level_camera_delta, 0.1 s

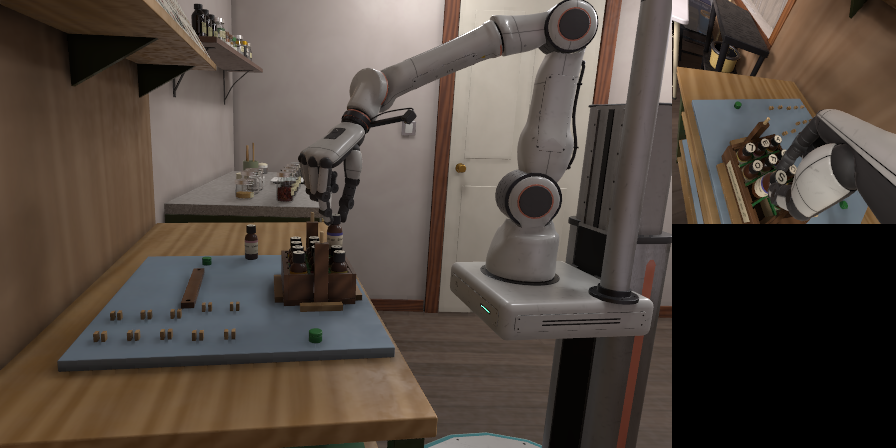R 1 190 992, 0 100 0, -70 0 -71, 8, tips 22 44 176, 23 83 178, 9 64 90, -14 60 80, -31 60 72. Base. Camera 365, 1 21 98, 100 -2 0

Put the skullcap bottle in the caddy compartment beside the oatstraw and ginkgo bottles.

R500510500500500500492t501517495i503483494m500499500r500500500l501500500 B500500500
